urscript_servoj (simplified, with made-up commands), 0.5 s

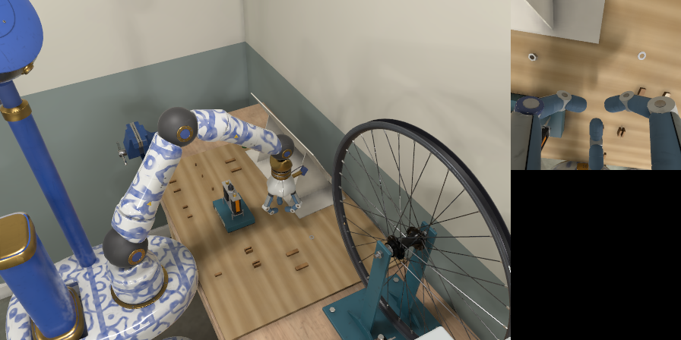R joints -19 33 -16 96 11 53 108, 539 61 108, -1 0 -100, -33 -94 1, 26, tips 0 -22 132, 18 10 133, -18 11 133. Torso joints 582. Base. Camera 87 -810 1140, 29 69 -66, 90 -43 -4
servoj([-0.3345, 0.5707, -0.2821, 1.6776, 0.1882, 0.9326, 1.8896])
rq_move(208)
set_thumb([0.000, -0.022, 0.132])
set_index([0.018, 0.010, 0.133])
set_middle([-0.018, 0.011, 0.133])
set_torso([0.582])
set_base([0.000, 0.000, 0.0000])

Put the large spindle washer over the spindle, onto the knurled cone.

servoj([-0.1315, 0.8002, -0.2410, 1.4250, 0.2051, 0.9446, 1.6150])
set_thumb([0.000, -0.021, 0.132])
set_base([0.000, 0.000, -0.0001])
